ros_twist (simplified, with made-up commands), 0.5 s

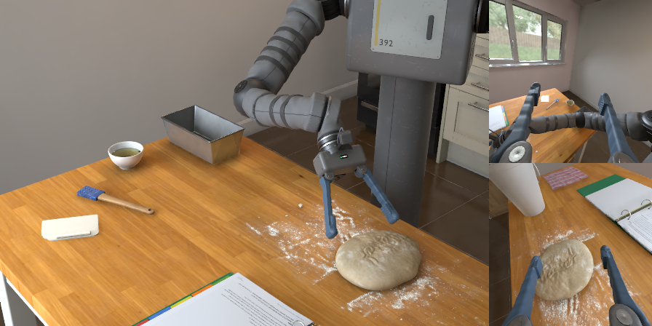R 692 44 93, 56 53 -64, 69 -73 0, 124. L 355 -53 500, 33 -94 -7, -94 -33 -4, 124. Camera 1916 288 899, -81 -33 -48, -37 93 -1

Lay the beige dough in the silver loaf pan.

right_twist: {linear: {x: 0.017, y: 0.017, z: -0.098}, angular: {x: 0.00, y: 0.00, z: 0.00}}
right_gripper: {position: 0.124}
left_twist: {linear: {x: 0.000, y: 0.000, z: 0.000}, angular: {x: 0.00, y: 0.00, z: 0.00}}
left_gripper: {position: 0.124}
